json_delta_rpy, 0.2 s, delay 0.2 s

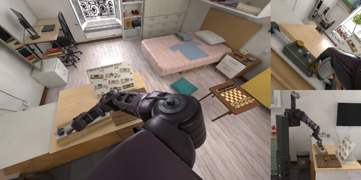R 515 42 113, 0 0 -100, 96 -29 0, 13, tips 12 21 104, 12 57 106, 6 37 57, -8 34 51, -18 33 46. Base. Head -48 55. Camera 100 -53 810, 38 -43 -82, -74 -67 0

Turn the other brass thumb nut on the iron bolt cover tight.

{"arm": {"position": {"x": -1.0, "y": 0.4, "z": -0.2}, "rotation": {"roll": 0.0, "pitch": 0.0, "yaw": 21.6}, "grip": 0.17, "thumb": {"thumb_x": 0.1, "thumb_y": 0.9, "thumb_z": 0.0}}}
